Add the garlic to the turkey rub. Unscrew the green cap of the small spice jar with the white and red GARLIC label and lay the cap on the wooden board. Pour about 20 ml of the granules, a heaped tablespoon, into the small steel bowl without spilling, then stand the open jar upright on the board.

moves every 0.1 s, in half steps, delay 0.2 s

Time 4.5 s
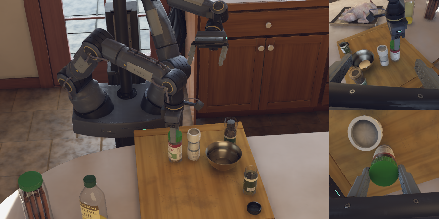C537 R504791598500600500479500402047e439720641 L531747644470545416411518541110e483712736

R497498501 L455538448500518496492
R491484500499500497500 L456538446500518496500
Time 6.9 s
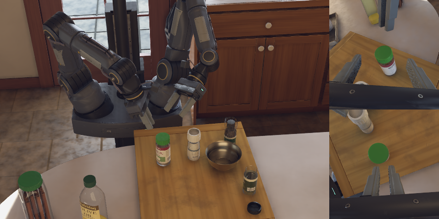C537 R485775593533594496479503402022e408707647 L504772608443552436442529576079e522701712

R528524507504500531500 L499498502
R523526507503500529500
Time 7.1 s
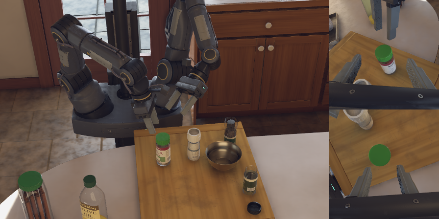C537 R488777593523597497480502402051e415709645 L504771609442551436442529576079e522701712

R515534505502500519500
R507542504501500512500
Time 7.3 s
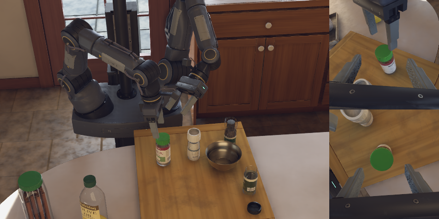C537 R491780594510599499480501402071e424712643 L505771609442552437442529576079e522701712

R502540501
R499534502
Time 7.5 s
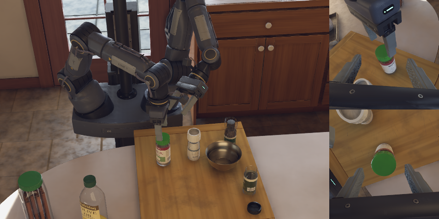C537 R493784594502600500480500402071e430715642 L505771609442552436442529576079e522701713

R498518504
hold
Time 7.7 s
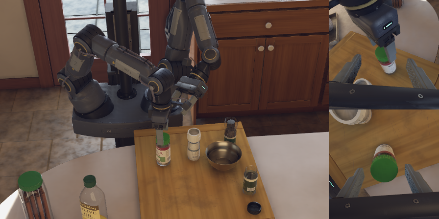C537 R494788594500600500480500402071e432716641 L505771609442552437442529576079e522701713

hold
R497498501500500500460
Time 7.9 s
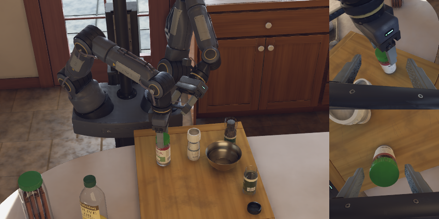C537 R494791594500600500480500402071e432717641 L505771609442552437442529576079e522701713

R497498501500500500460
R497498501500500500460
hold
R498500504500500500460
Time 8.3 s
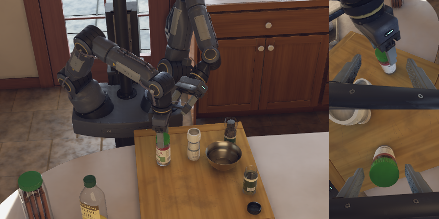C537 R494791594500600500480500402071e432717641 L505771609442552437442529576079e522701712

R498500504500500500460
R499500502500500500490
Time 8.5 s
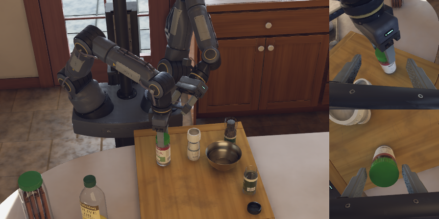C537 R494791594500600500480500402054e432717641 L505771609442552437442529576079e522701712

R497500501500500500490
R496500503500500500490
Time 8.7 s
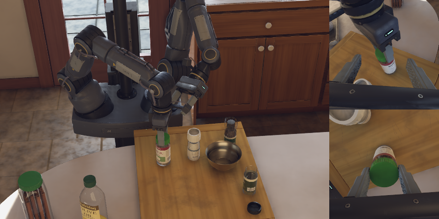C537 R494791594500600500480500402048e432717641 L505771609442552437442529576079e522701712

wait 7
L496496503
L496496504
hold
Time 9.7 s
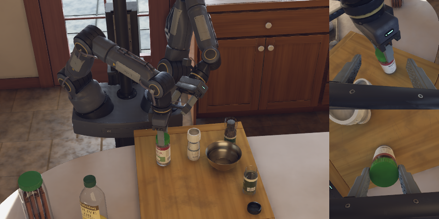C537 R494791594500600500480500402048e432717641 L505771609442552437442529576079e522701712

hold
hold
